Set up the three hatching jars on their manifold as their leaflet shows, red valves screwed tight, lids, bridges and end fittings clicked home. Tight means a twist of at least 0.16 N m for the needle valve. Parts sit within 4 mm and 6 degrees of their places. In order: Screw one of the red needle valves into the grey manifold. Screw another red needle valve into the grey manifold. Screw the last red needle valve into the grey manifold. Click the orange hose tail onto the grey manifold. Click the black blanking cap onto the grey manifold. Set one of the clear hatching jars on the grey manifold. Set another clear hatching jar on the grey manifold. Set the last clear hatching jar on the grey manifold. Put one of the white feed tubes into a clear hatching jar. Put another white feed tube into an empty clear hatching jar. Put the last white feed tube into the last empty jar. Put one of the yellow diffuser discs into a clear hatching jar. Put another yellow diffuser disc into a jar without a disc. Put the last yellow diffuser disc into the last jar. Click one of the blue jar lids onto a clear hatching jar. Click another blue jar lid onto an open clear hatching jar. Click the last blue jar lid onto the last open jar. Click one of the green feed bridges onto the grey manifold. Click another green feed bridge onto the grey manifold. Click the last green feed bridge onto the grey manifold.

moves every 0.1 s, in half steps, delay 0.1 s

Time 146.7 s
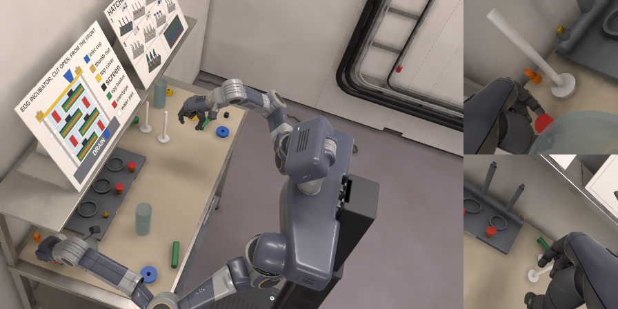C548 R515806547495600501406495534025t515519625i515575625m506543574r490540566l479539559e591802580 L420864437497600502580503441015t515473625i515431626m507456574r490460566l478461560e510822382

Lt502481494i503518495
Lm500500497r500500497l501499497
Li502519495m500500497r500500497l501499497
Lm500500497r500500497
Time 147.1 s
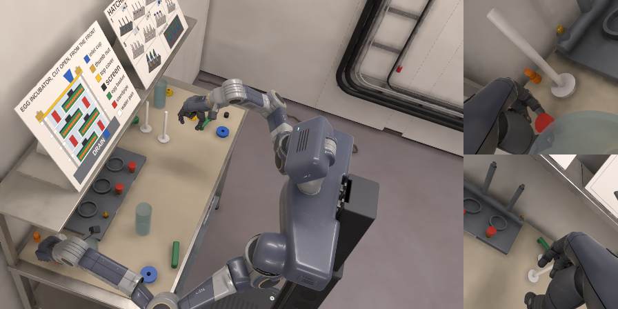C548 R515806547495600501406495534025t515519625i515575625m506543574r490540566l479539559e591802580 L420864437497600502580503441012t515471624i516432625m507456571r490460563l479461557e510822382

Lm500500497r500500497l500500498
hold
Lt501482494i503518494m500500497r500500498l501502500
hold
hold
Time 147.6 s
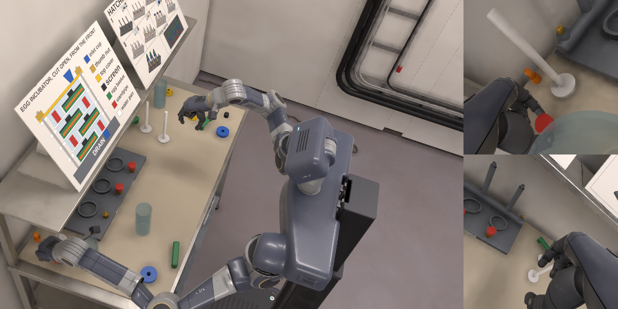C548 R515806547495600501406495534025t515519625i515575625m506543574r490540566l479539559e591802580 L420864437497600502580503441012t515472624i515433625m507456566r491460559l479461554e510822382

hold
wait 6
L503476499
L504452499
L511428504504502506500
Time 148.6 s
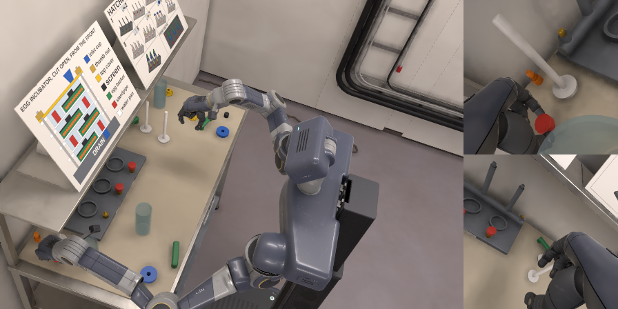C548 R515806547495600501406495534025t515519625i515575625m506543574r490540566l479539559e591802580 L420860437497600502580503441012t515472624i515433625m507456565r491460559l480462554e509822382

L523416508507506511500
L531410513508508513500e506486472
L536412519509508512500e505484474
L539430527507506509500
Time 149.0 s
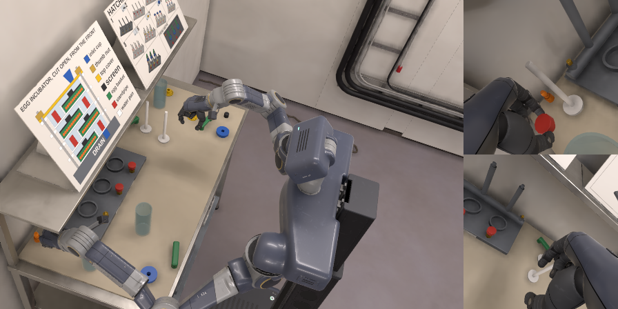C548 R515806547495600501406495534025t515519625i515575625m506543574r490540566l479539559e591802580 L425843440489599507577513438012t515472624i515433625m507456565r491460559l480462554e510819377

L537450534504504506500
L537474545501504503500
L539492558500504500500
L545514571499502496500
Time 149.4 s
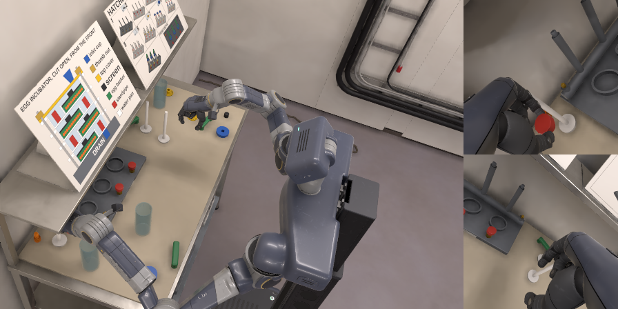C548 R515806547495600501406495534025t515519625i515575625m506543574r490540566l479539559e591802580 L433834448486598510574517436012t515472624i515433625m507456565r491460559l480462554e510818375

L550530581496502492500e488504534
L551540584494502492500e486504540
L551544584494502492500e488508547
L547546576494500492500e490510547
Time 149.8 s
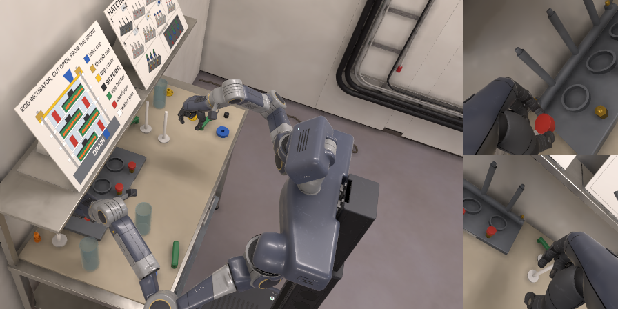C548 R515806547495600501406495534025t515519625i515575625m506543574r490540566l479539559e591802580 L443841466491599507574512434012t515472624i515433625m507456565r491460559l480462554e508819382

L542542566496500494500e490508545
L531532549498500495500
L522522533498500495500
L512510515
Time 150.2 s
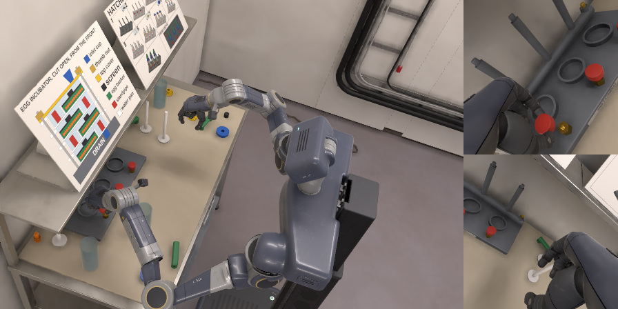C548 R515806548495600501406495534025t515519625i515575625m506543574r490540566l479539559e591802580 L451849479496600504575506434012t515472624i515433625m507456565r491460559l480462554e506821391

L505502504
hold
hold
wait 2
L503504497501500503500
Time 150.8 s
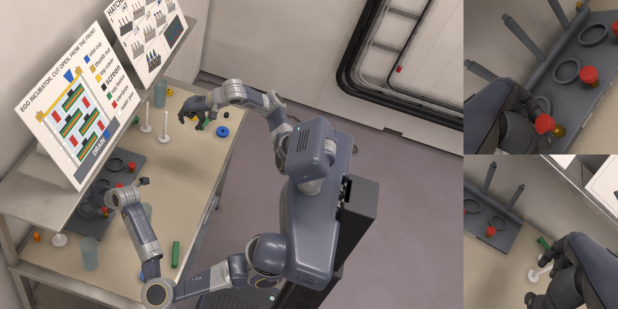C548 R515806548495600501406495534025t515519625i515575625m506543574r490540566l479539559e591802580 L452850481497600504575505434012t515472624i515433625m507456565r491460559l480462554e506821393

L503510497501500504500
L501512498
L501508498499500502500
L501508498
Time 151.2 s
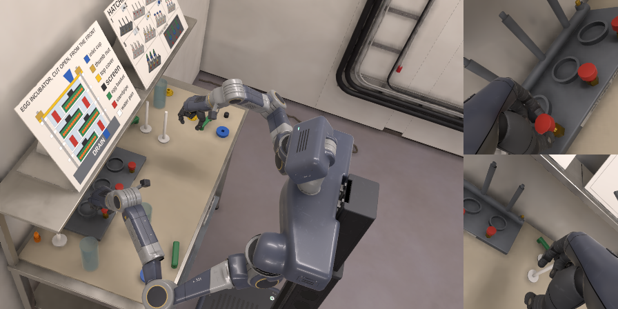C548 R515806548495600501406495534025t515519625i515575625m506543574r490540566l479539559e591802580 L452852481495600504575506434012t515472624i515433625m507456565r491460559l480462554e507823392

L501508498
L501508498
L503506499
L503504499
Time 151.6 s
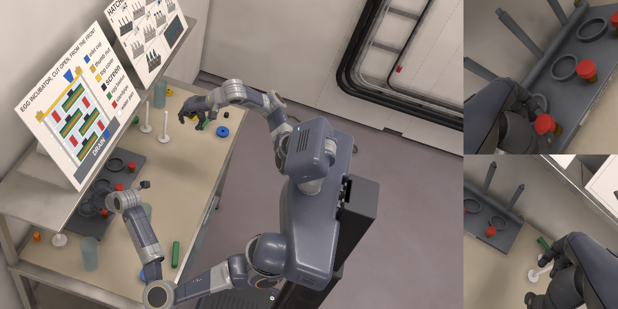C548 R515806548495600501406495534025t515519625i515575625m506543574r490540566l479539559e591802580 L452854481495600503575506434013t515472624i515433625m507456565r491460559l480462554e507824393

L501504498
hold
hold
hold
L501500498t501486496i502513496l499500500
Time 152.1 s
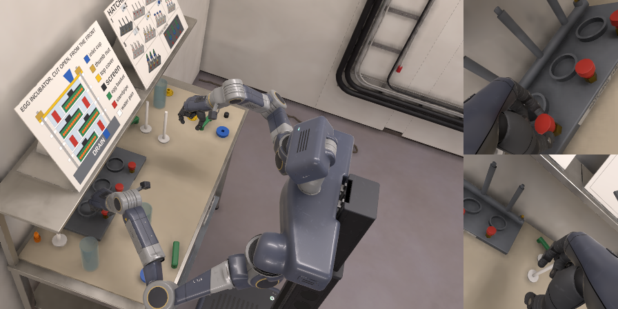C548 R516806548495600501406495534025t515519625i515575625m506543574r490540566l479539559e591802580 L452855481495600504575506434013t515472624i515434625m507456565r491460559l480462554e507824392

L499500496t500495499i501504499l499500500
L489498488t500501500i500499500l501500500
L483498477t500502500i500498500l501500500
L494500470t499502500
L517500476m500500501r500500501l500500501
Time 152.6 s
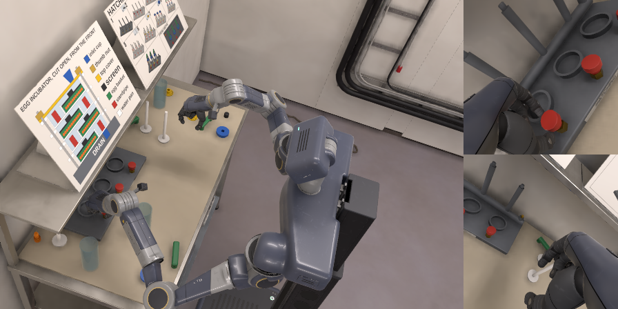C548 R515807548495600501406495534025t515519625i515575625m506543574r490540566l479539559e591802580 L449854478495600503575506434015t516474624i515432625m507456565r491460559l479462554e507824392

L525498501t499502500m500500505r500500502l500500502e503500492
L528498523m500500506
L536500536r500500502l500500502
R504500501 L541500540r500500502
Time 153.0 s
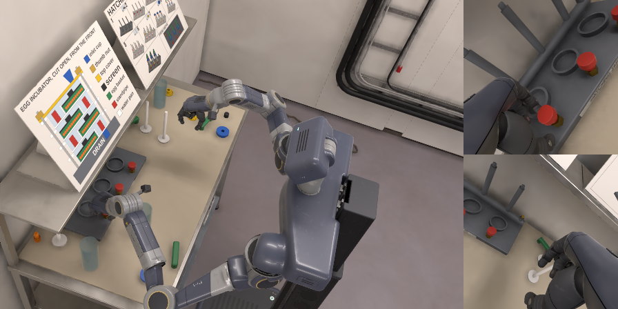C548 R515806547495600501406495534025t515519625i515575625m506543574r490540566l479539559e591802580 L453855478494600504575507434021t515476624i513423626m507456570r491460561l479462556e508825389

L506498536i502510499
L465494528500500500500i501507499r500500502l500499501
L456496504i500501500m499500502
L468498478r499500502l500500501
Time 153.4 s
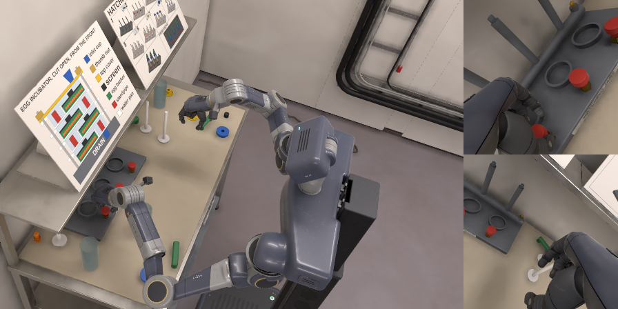C548 R516806548495600501406495534025t515519625i515575625m506543574r490540566l479539559e591802580 L452854485495600503575506434019t516478624i515432625m507456571r491460563l479462557e506823396

L465500462i500498501r499500502l500500502
L462500457t493495499m500500501e500492481
L494502457t490489499e508502467
L537504468t495490499
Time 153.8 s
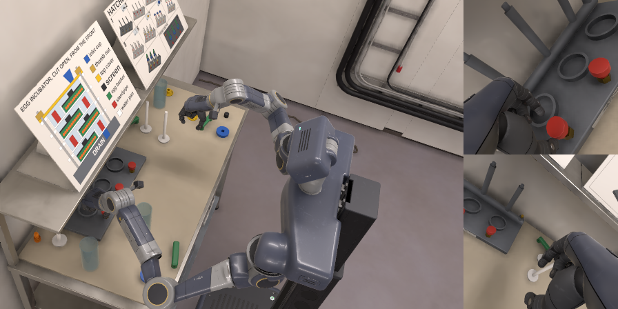C548 R516806548495600501406495534025t515519625i515575625m506543574r490540566l479539559e591802580 L446854479495600504575506434021t516479624i515430626m506457573r490460565l478461559e506822394

L549502494t500498500r500500501
R507496498 L539498520t502501500m500500501
L539498535t502503500
L540500538i501507499
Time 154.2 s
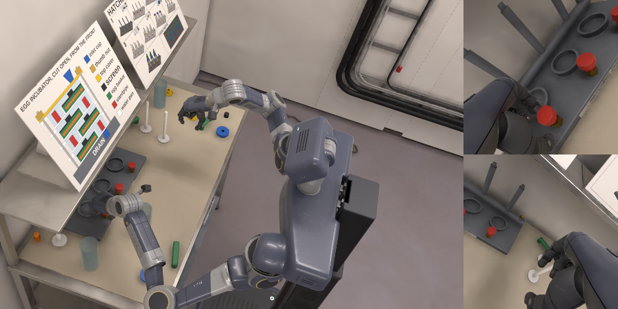C548 R515806547495600501406495534025t515519625i515575625m506543574r490540566l479539559e591802580 L453855479494600504575507435021t514475624i514423626m506457574r490460566l478461559e508825390

L505498534i501510498
L463494527
L454496503i500501500
L466498477i500498501e496490492
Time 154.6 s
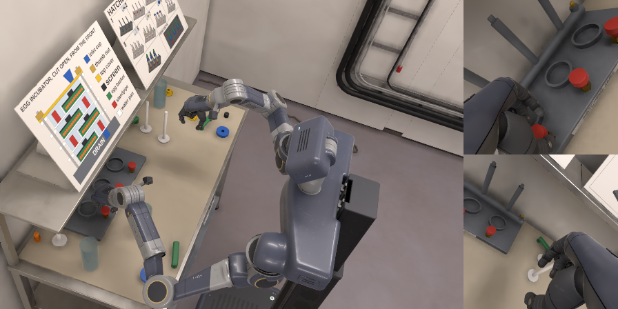C548 R516806548495600501406495534025t515519625i515575625m506543574r490540566l479539559e591802580 L452854485495600503575506434019t516478624i515432625m506457574r490460566l478461559e507824396

L467498463t497497500e498490482
L464500458t492494500
L494502457t490489499
L537504467t495490499
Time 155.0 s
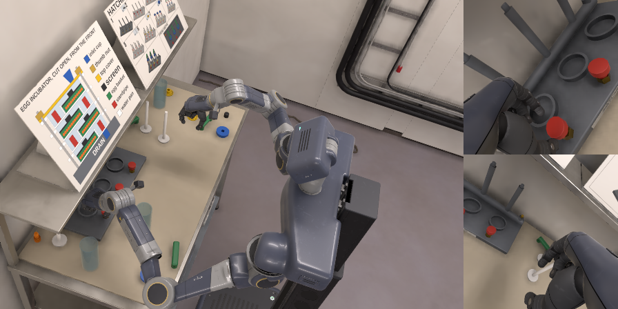C548 R516806548495600501406495534025t515519625i515575625m506543574r490540566l479539559e591802580 L446854479495600504575506434021t515479625i515430626m506457574r490460566l478461559e506822394

L549502494t500498500
L538498520t502501500
L539498535
L539500539i502507499
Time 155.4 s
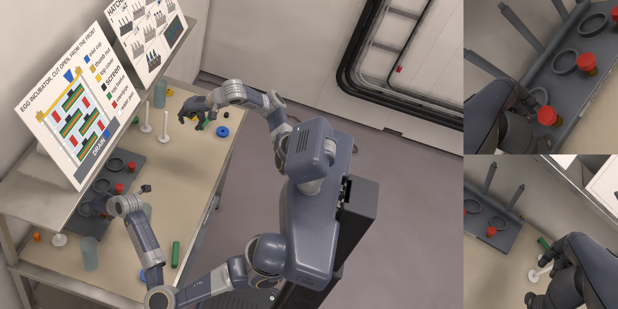C548 R515806547495600501406495534025t515519625i515575625m506543574r490540566l479539559e591802580 L453855478494600504575507435021t514475624i513423626m506457574r490460566l478461559e509825390

L504500536t501501500i502510498
L463494527i501506499e481474536
L454496503i499501500
L466498475i499499501
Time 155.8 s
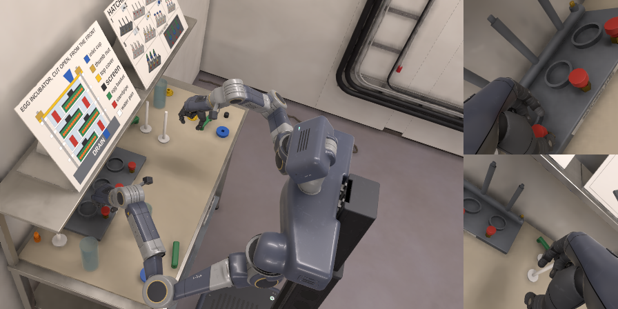C548 R516806548495600501406495534025t515519625i515575625m506543574r490540566l479539559e591802580 L452854486495600503575506434019t516477625i516432625m506457574r490460566l478461559e506823396

L467498461
L462500457t492495499
L494502457t489490499
L537504468t494490499
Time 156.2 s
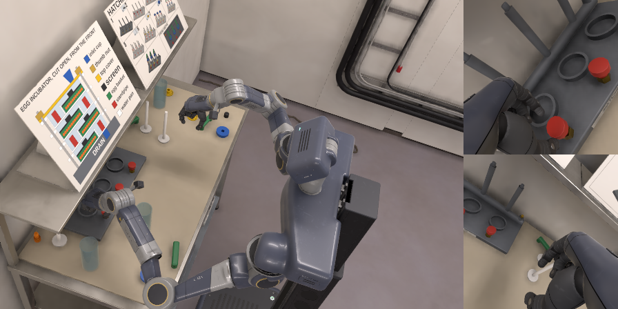C548 R516806548495600501406495534025t515519625i515575625m506543574r490540566l479539559e591802580 L446854479495600503575506434021t516479625i515430626m506457574r490460566l478461559e506822394

L549502494t499498500
L539498520t502501500e498500506
L539498535
L539500539t502502500i502507499
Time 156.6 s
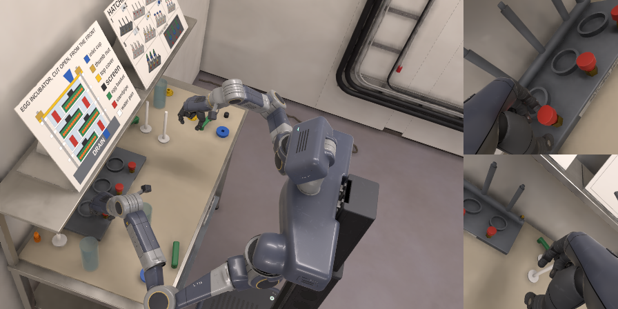C548 R515806547495600501406495534025t515519625i515575625m506543574r490540566l479539559e591802580 L453855478494600504575507435021t514475624i513423626m506457574r490460566l478461559e508825390

L504498536i502510498
L463494527i501506499
L455496501i500501500
L468498476i500499500
